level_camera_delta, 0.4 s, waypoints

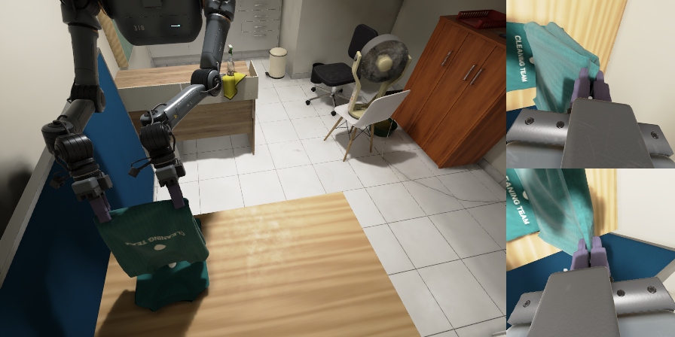R -423 624 367, 25 81 -53, 20 -58 -79, 7. L -220 627 418, 25 81 -52, 19 -57 -80, 9. Base. Camera 1838, 1 75 67, 100 -1 0

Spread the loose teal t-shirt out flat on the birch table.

R500498499500500500497 L500499499500500500497 B500500500
